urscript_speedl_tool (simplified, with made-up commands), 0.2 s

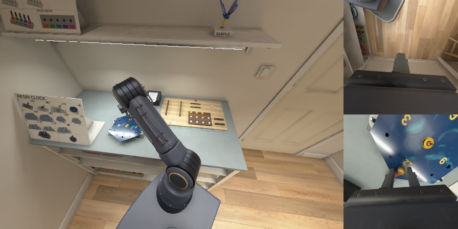R -296 633 551, 0 100 0, -78 0 -62, 32. L -385 434 -267, 0 100 1, -13 0 -99, 0. Base. Head -54 49. Camera 686, 0 75 66, 100 0 0

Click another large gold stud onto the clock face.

right: speedl(in_tool([0.022, -0.030, -0.064, 0.01, 0.00, 0.07]), a=5)
right: rq_move(182)
left: speedl(in_tool([0.000, 0.000, 0.000, 0.00, 0.00, 0.00]), a=5)
left: rq_move(255)
set_base([0.000, 0.000, 0.00])
set_head([0.00, 0.00])
